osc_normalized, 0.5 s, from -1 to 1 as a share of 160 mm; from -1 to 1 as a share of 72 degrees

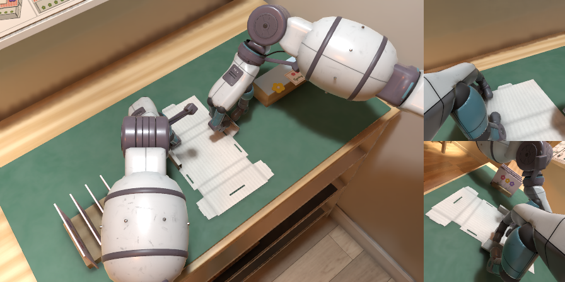R 705 -155 835, 0 2 -100, 2 100 2, 1, tips 25 43 133, 29 73 135, 9 56 80. L 803 -26 809, 3 -34 -94, -100 -2 -3, 20, tips 26 -30 131, 25 -87 134, 9 -54 91. Base. Camera 301 190 1579, 44 -31 -84, -61 -79 -2

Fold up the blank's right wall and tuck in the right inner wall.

[0.003, 0.002, 0.000, 0.005, -0.005, -0.001, 0.78, 0.000, -0.020, -0.001, -0.013, 0.019, 0.001, -0.001, -0.005, 0.054, 0.000, 0.000, 0.000, 0.000, 0.000, 0.000, 0.63, 0.000, 0.000, 0.000, 0.000, 0.000, 0.000, 0.000, 0.000, 0.000, 0.000, 0.000, 0.000]
